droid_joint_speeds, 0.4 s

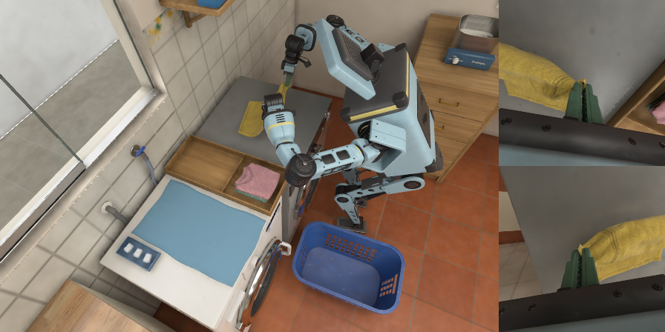R joints 134 43 -83 108 -79 88 -114, 505 -148 974, 12 21 -97, -2 98 21, 4. L joints 137 45 -87 108 103 -85 63, 510 164 975, 12 -21 -97, 3 98 -21, 4. Torso joints 322. Base. Camera 244 1070 2023, 24 -53 -82, -95 -28 -10

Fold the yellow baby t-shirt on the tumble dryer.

[-0.04, 0.04, 0.03, 0.19, 0.25, 0.13, 0.20, 0.97, -0.03, 0.05, 0.03, 0.19, 0.24, -0.14, 0.19, 1.00, 0.000, 0.000, 0.000, 0.000]
